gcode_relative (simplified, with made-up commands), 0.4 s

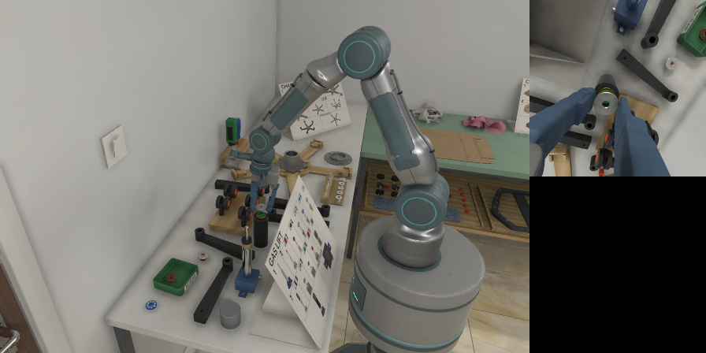R 473 -206 161, 11 -2 -99, 98 -16 11, 36. Base. Camera 446 853 908, 0 -86 -52, -100 -1 1

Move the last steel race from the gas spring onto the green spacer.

G91 G1 X0.3 Y0.5 Z-16.9 A0.0 B0.0 C0.0 S30.5
